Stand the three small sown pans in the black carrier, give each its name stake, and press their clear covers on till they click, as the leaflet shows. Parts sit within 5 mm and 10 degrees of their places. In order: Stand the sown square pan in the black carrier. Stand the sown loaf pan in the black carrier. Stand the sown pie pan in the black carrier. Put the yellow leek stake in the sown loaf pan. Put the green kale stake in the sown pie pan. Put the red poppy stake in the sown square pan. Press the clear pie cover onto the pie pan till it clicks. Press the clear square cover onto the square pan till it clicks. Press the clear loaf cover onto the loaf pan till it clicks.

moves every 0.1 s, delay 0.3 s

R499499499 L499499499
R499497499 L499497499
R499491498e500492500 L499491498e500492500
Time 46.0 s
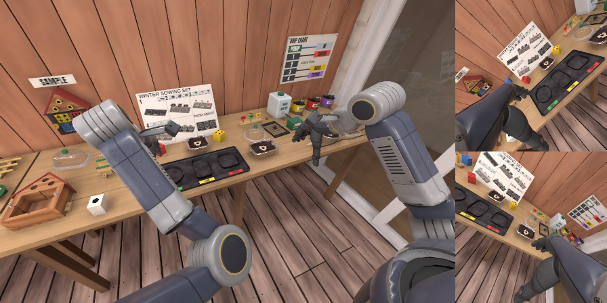C541 R565588353500600500480500598096t515488623i521606624m504606625r487607622l472604602e613587285 L450590339500600500521500402096t515512623i521394624m504394625r487393622l472396602e500587277 E488540

R499483498e500484500 L499484498e500484499
R499476498e500478501 L500477498e500478500
R499473498e500476503 L500473498e499476502
R499475499e500477502 L499476499e499478502
R499478499e499480501 L499479499e499479501
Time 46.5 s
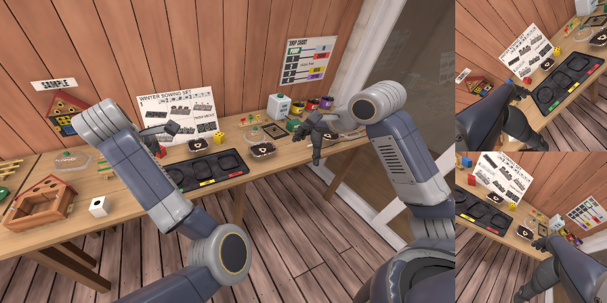C541 R565588353500600500480500598096t515488623i521606624m504606625r487607622l472604602e613588285 L450590339500600500521500402096t515512623i521394624m504394625r487393622l472396602e500587277 E488540

R499479499e499480500 L499480499e500480500
R499479499e500479500 L499479499e500479500
R500479498e500480500 L499479498e500479500
R500481498e500481499 L499481498e500481500
R499486499e499485498 L499486498e500485498
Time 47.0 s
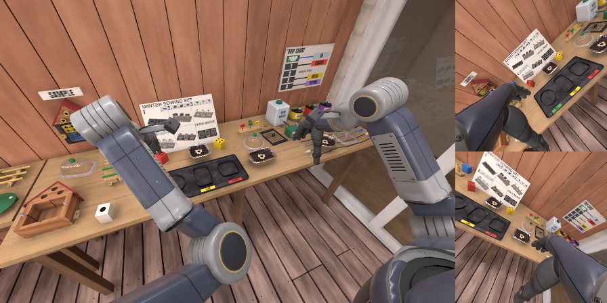C541 R565586353500600500479500598096t515488623i521606624m504606625r487607622l472604602e612587286 L451589339500600500521500402096t515512623i521394624m504394625r487393622l472396602e500587277 E488540

Re499493498
L499499499
R499499498
hold
hold
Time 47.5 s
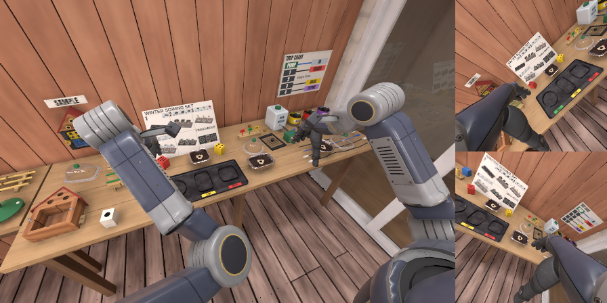C541 R565589353500600500480500598096t515488623i521606624m504606625r487607622l472604602e612588285 L451591339500600500521500402096t515512623i521394624m504394625r487393622l472396602e500587277 E488540

hold
Rt500497499i500504498m500502499
Rt500489495i500513494m500508496r500505498l500502499
Rt500482490i500517490m500516490r500511493l499507495
R499499499t500481487i500520485m500518487r500520486l498515488
Rt504486488i500515487m500512490r500515489l498517485
Rt500492492m500510492l499512488
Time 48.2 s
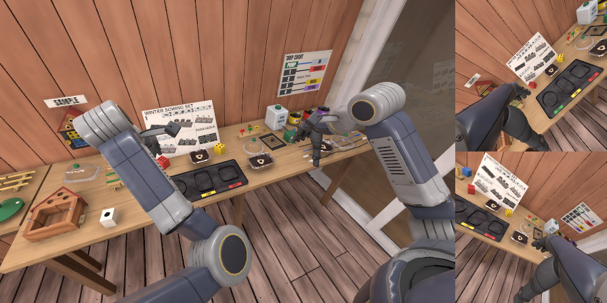C541 R565588353500600500480500598096t515485622i521608623m504609624r487608621l472605602e612587285 L450591339500600500521500402096t515512623i521394624m504394625r487393622l472396602e500587277 E488540

Rt501496496r500507494
Rt497499498m500504497l499504495
Rt499500499l499503496
L498499499
Rl499503496 L496498500501500502500
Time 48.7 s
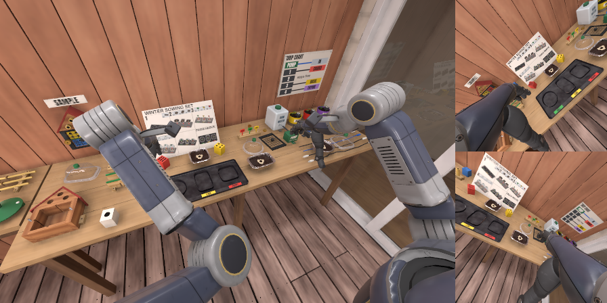C541 R565588353500600500479500598096t516464607i521630608m504629609r487627608l471621589e612587285 L450591339500600500521500402096t515512623i521394624m504394625r487393622l472396602e500587277 E488540

Rl499503496 L492497500501500504500
L488496501501500505500e492507505
L485495502501500507500e487511507
L482495502501500509500e485512507
L480494503501501511500e482513508
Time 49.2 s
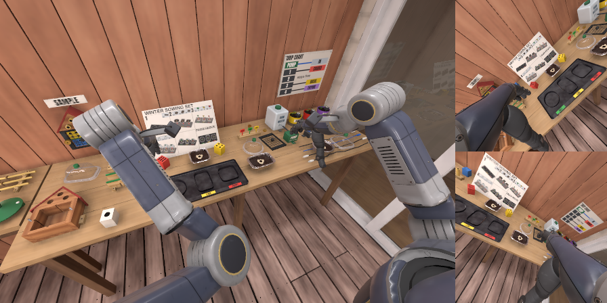C541 R565588353500600500479500598096t515464606i521630607m504630608r487631604l470623586e612587285 L449590339497600500521501402096t515512623i521394624m504394625r487393622l472396602e499587277 E488540

L478494503501501512500e479515508
L476494503500501514500e476517507
L474495502499502516500e473518506
L473497502498502517500e471520505
L473499502497503518500e468521503
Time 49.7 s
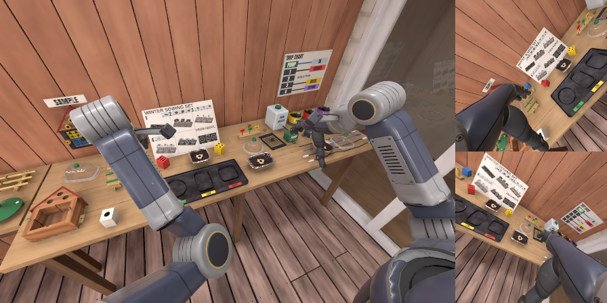C541 R565588353500600500479500598096t515464606i521630607m504630608r487631604l470623586e612587285 L438587342479598502519506402096t515512623i521394624m504394625r487393622l472396602e490594281 E488540

L474502501494503519500e465522501
L474506500492504519500e463522498
L474510499491504519500e463522494
L475515498489505519500e462523490
L475522496486505519500e461523486
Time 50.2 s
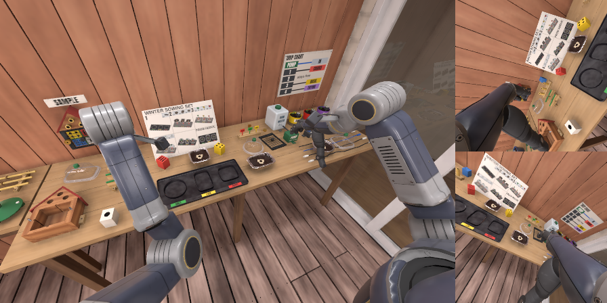C541 R565588353500600500479500598096t515464606i521630607m504631608r487631604l470623586e613587285 L425585343451587499513507401096t515512623i521394624m504394625r487393622l472396602e473605283 E488540

L474528494485505517500e461522482
L473532492485505514500e462520479
L472535488486504510500e464517477
L471535485489501506500e466514476
L470532482493499501500e469511476
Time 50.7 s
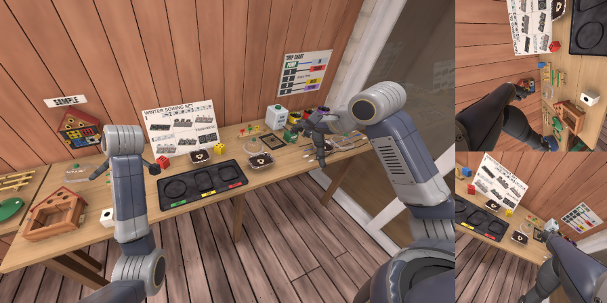C541 R565588353500600500479500598096t515464606i521630607m504631608r487631604l470623586e613587285 L408595342420559487504485401096t515512623i521394624m504394625r487393622l472396602e452618277 E488540

L469528479497497497500e472508477
L469525477500494494500e474506477
L470523476503492492500e475505478
L472520475505491491500e478504477
L474518473506491490500e480503476
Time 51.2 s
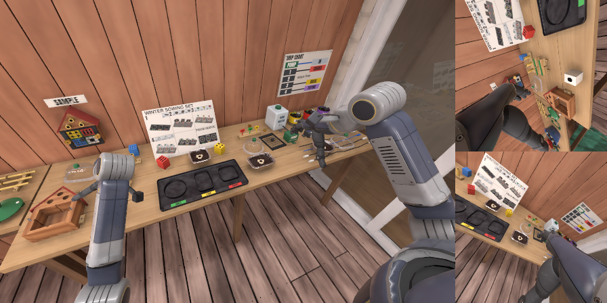C541 R566588353500600500479500598096t515464606i521630607m504631608r487631604l470623586e613587285 L392613334416549478505467406096t515512623i521394624m504394625r487393622l472396602e434625263 E488540

L476516472508490490500e482503476
L478514472509489489500e485502476
L480511472510488489500e486500477
L482509473511487489500e488500476
L484508473511487488500e490501477
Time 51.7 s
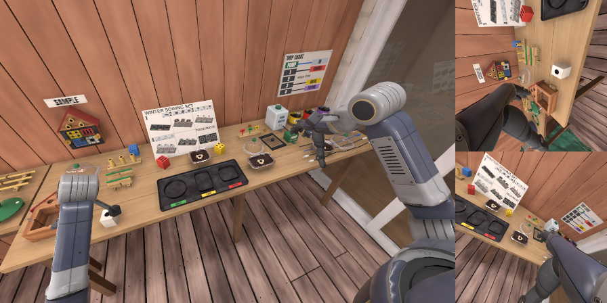C541 R566588353500600500479500598096t515464606i521630607m504631608r487631604l470624585e613587285 L378625320430565471516474405096t515512623i521394624m504394625r487393622l472396602e423628249 E488540

L487506473511487489500e492500477
L490506474510488489500e495500477
L492505475510488489500e497500478
L494504476510488490500e498500479
L495503478510489490500e499501480
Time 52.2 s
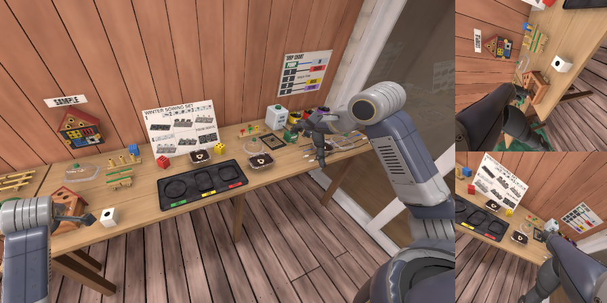C541 R566588353500600500479500598096t515464606i521630607m504631608r487631604l470624585e613587286 L370631305453584472535488407096t515512623i521394624m504394625r487393622l472396602e417629236 E488540

L497503480509490491500e500500481
L499502481508490491500e502500482
L500501482508490492500e503500484
L501501484508491492500e503500485
L501501486507492493500e503500487
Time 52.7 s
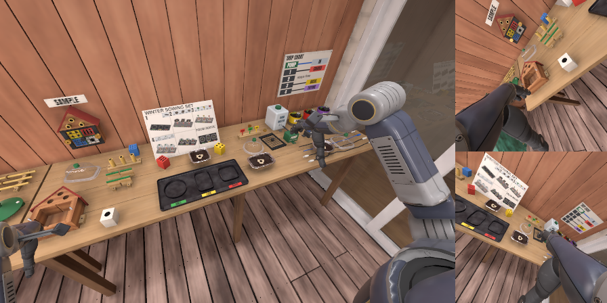C541 R566588353500600500479500598096t515464606i521630607m504631608r487631604l470624585e613587286 L368634294475595481553497415096t515512623i521394624m504394625r487393622l472396602e417629224 E488540

L501500488506493494500e503500489
L502500489505494494500e503500490
L502499490505495495500e503500492
L502499492504496496500e503500493
L501500494503497497500e502499495
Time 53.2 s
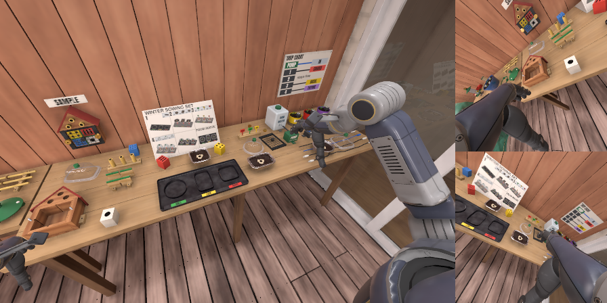C541 R565588353500600500479500598096t515464606i521630607m504631608r487631604l470624585e613587286 L369634287490599491565500424096t515512623i521394624m504394625r487393622l472396602e420629216 E488540

L501500495502497497500e501499496
L501500496502498498500e500500497
Le500500499
hold
L500499499
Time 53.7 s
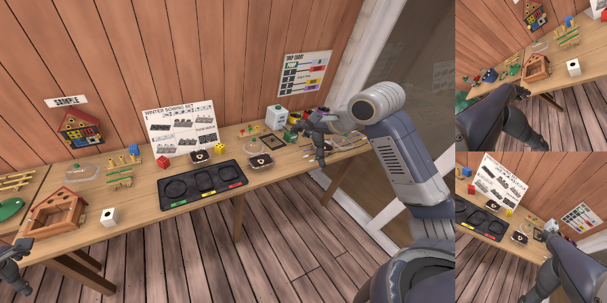C541 R565588353500600500480500598096t515464606i521630607m504631608r487631604l470624585e613587286 L370635283499600499571500430096t515512623i521394624m504394625r487393622l472396602e422630212 E488540

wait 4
L500499498
hold
hold
R491511497500499500500t500501502i500497503m500498502r500498502l501498503
R481524495500498500500t500508508i500489509m500490509r500490509l502491510
R474533495500497500500t500512510i500486511m500488510r500488510l502489511
R472537494500496500500t500511508i500487509m500487509r500487510l501490509
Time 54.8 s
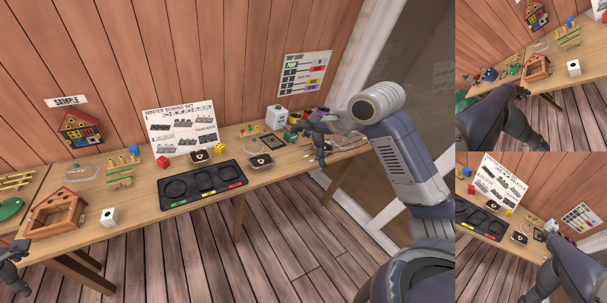C541 R565588353500600500479500598096t515464606i521630607m504631608r487631604l470624585e613587286 L370634282500600500572500431096t515512623i521394624m504394625r487393622l472396602e422629212 E488540

R471538493501496500500t500508505m500493504r500494504e490523493
R471537493501497500500t500505503m500495503r500495503
R471537494500497500500m500501500
R471538494500496500500t500499500i500495502m500498501
R471538494500496500500t500494496i500500501m500499500
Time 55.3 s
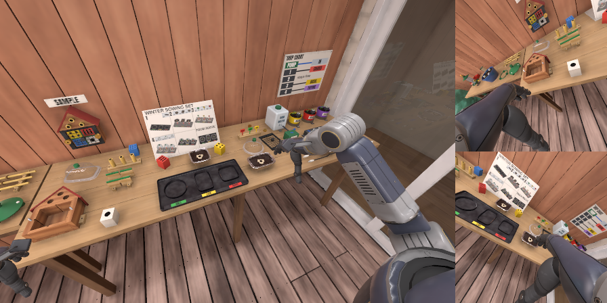C541 R552606351500600500474500597096t515476616i521615619m504616619r487617616l472610599e608599284 L370634282500600500572500431096t515512623i521394624m504394625r487393622l472396602e422629212 E488540

R471538494501497500500t500499500i500501500e486519493
R471538494501497500500t500508503i500498501m500498501e487517493
R471538493500496500500t500520506i500491502m500495501e485517493
R471538493500497500500t500502500i500501499m500501500e484516494
R472537494500497500500t500495498m500502500l500503498e485515494
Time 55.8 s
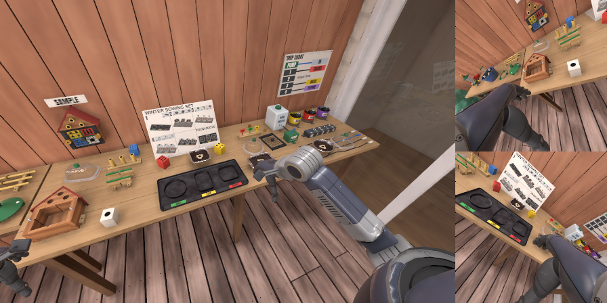C541 R536627348500600500468500595096t515475616i521613620m504614620r487615617l472609599e600611280 L370634282500600500572500431096t515512623i521394624m504394625r487393622l472396602e422629212 E488540

R475534494501497500500e486513495
R479528495501497500500l500503497
R488516497
hold
R500500499500500501500l499503498
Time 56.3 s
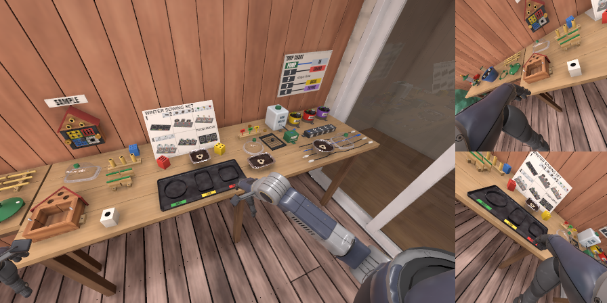C541 R521647346501600500462500593096t515482619i521613620m504614621r487615617l472610599e592619277 L370634282500600500572500431096t515512623i521394624m504394625r487393622l472396602e422630212 E488540

Rl499503498
hold
R501499499 B505497500
B513492499
B522487498
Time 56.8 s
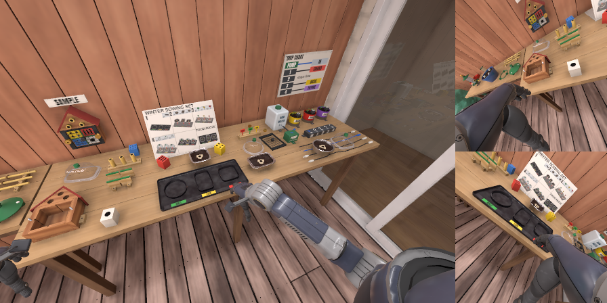C541 R517653345500600500460500592096t515480619i521614619m504615621r487615617l472611597e590621277 L370634282500600500572500431096t515512623i521394624m504394625r487393622l472396602e422630212 E488540

B531482498
B539476498
L502500502 B545472497
B549470497
B553468497
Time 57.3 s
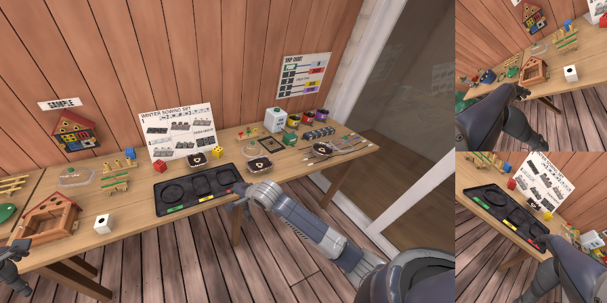C541 R517652346500600501460499592096t515480618i521614619m504615621r487615617l472612597e590621278 L370634283500600500572500431096t515512623i521394624m504394625r487393622l472396602e422630213 E488540

B555467497
B556466496
B555467496
B553468497
B549471497
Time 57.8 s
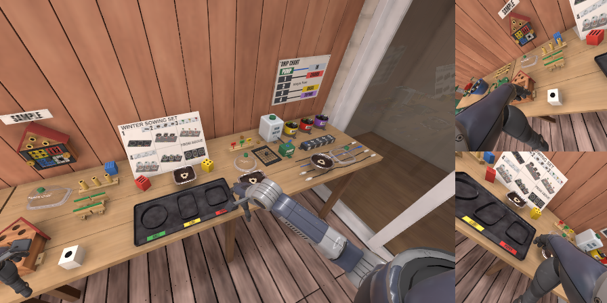C541 R517653345500600500460500592096t515480618i521614619m504615621r487615617l472612597e590621277 L370634283500600500572500431096t515512623i521394624m504394625r487393622l472396602e422630212 E488540

B543474497
B536478498
B528483498
B520488499
B511493499
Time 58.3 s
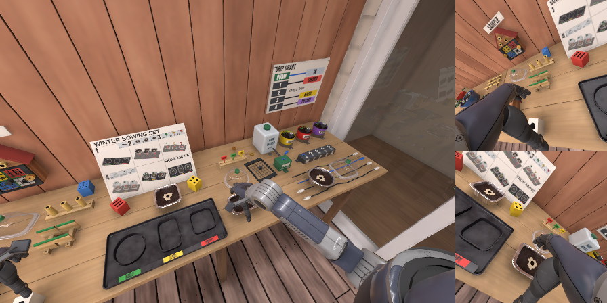C541 R517653344500600500460500592096t515480618i521614619m504615621r487615617l472612597e590621278 L370634282500600500572500431096t515512623i521394624m504394625r487393622l472396602e423630213 E488540

hold
hold
hold
hold
hold
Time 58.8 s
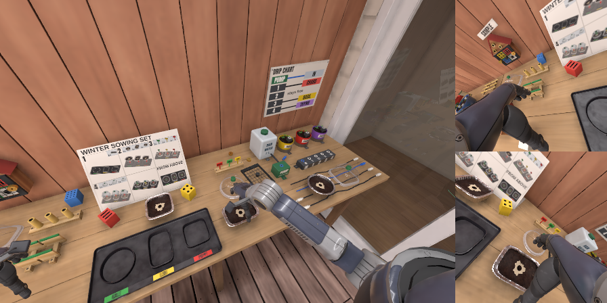C541 R517653344500600500460500592096t515480618i521614619m504615621r487615617l472612597e590621275 L370634281500600500572500431096t515512623i521394624m504394625r487393622l472396602e422630210 E488540

hold
hold
hold
hold
hold
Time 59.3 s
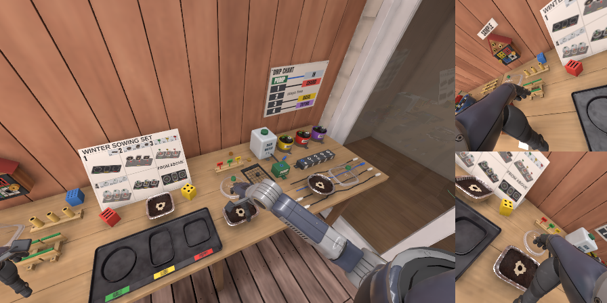C541 R517653345500600500460500592096t515480618i521614619m504615621r487615617l472612597e590621277 L370634282500600500572500431096t515512623i521394624m504394625r487393622l472396602e422630212 E488540

E506504
E523516
E542529
E549534
E536525
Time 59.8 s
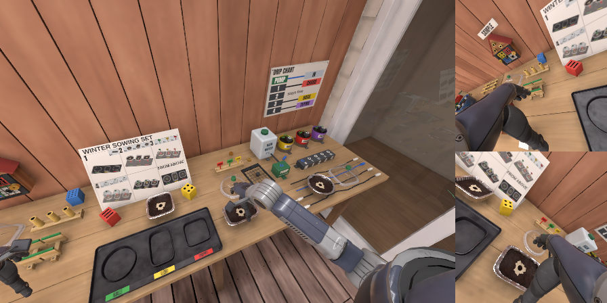C541 R517652345500600500461500592096t515480618i521614619m504615621r487615617l472612597e590621276 L370634283500600500572500430096t515512623i521394624m504394625r487393622l472396602e422630212 E488541

hold
hold
hold
hold
hold
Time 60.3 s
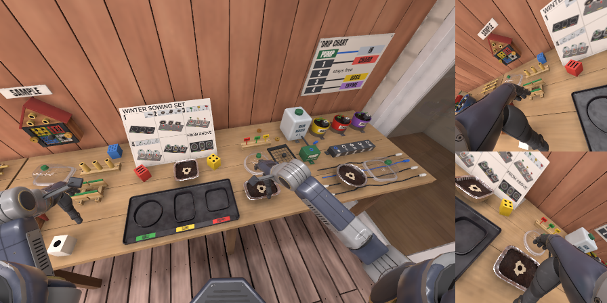C549 R540649342500600500479500598096t515480618i521614619m504615621r487615617l472612597e598618261 L384631309500600500557500418096t515512623i521394624m504394625r487393622l472396602e421626230 E500548

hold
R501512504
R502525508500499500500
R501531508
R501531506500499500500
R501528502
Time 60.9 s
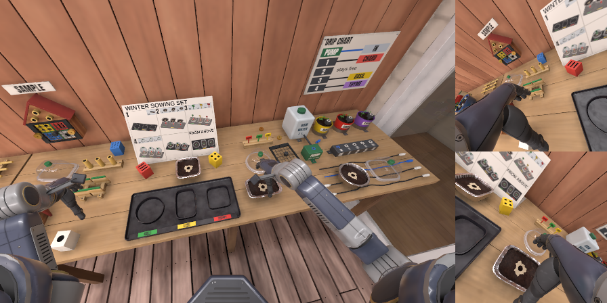C549 R541653343500600500480500598096t515480618i521614619m504615621r487615617l472612597e598618260 L384631310500600500556500417096t515512623i521394624m504394625r487393622l472396602e421626231 E500549

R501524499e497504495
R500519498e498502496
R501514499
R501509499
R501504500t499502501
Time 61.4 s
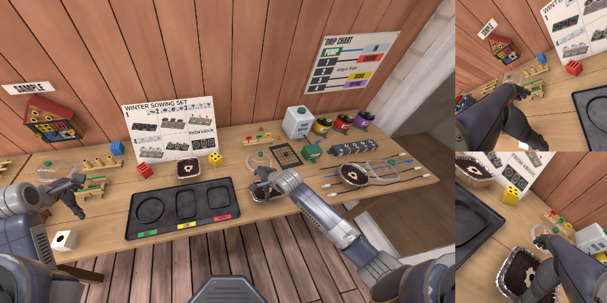C549 R541668345500600500478500598096t515479618i521614619m504615621r487615617l472612597e595620257 L384631310500600500556500417096t515512623i521394624m504394625r487393622l472396602e421626231 E500549

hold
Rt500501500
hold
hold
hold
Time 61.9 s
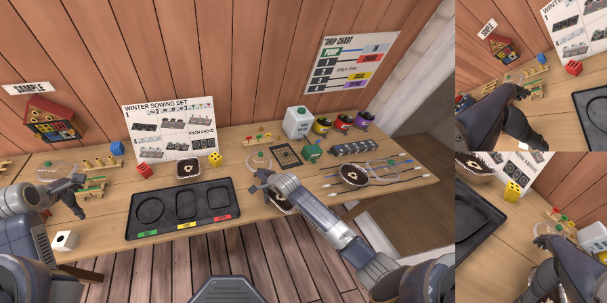C549 R541672345500600500478500598096t515480619i521614619m504615621r487615617l472612597e594621257 L384631310500600500556500417096t515512623i521394624m504394625r487393622l472396602e421626230 E500549

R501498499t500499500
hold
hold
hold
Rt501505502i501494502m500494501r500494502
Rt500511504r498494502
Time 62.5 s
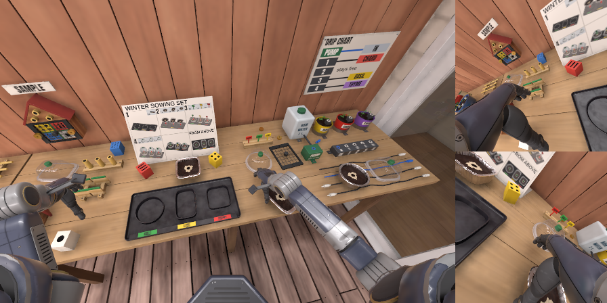C549 R541671345500600500479500598096t515480619i521614619m504615621r487615617l472612597e594621256 L384631310500600500556500417096t515512623i521394624m504394625r487393622l472396602e421626231 E500549

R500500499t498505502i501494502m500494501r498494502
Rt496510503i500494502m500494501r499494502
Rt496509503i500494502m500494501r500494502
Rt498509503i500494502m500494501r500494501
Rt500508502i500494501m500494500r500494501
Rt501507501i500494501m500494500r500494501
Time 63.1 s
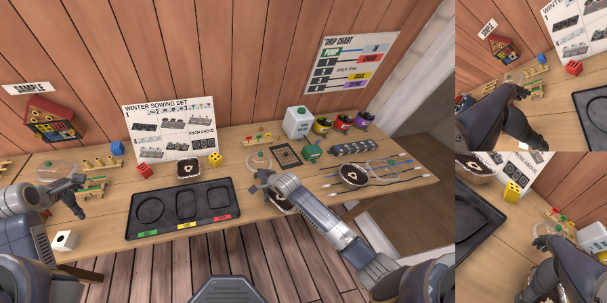C549 R541671345500600500478500598096t513490622i522605622m504606622r486606620l472612597e594621256 L384631310500600500556500417096t515512623i521394624m504394625r487393622l472396602e421626231 E500549

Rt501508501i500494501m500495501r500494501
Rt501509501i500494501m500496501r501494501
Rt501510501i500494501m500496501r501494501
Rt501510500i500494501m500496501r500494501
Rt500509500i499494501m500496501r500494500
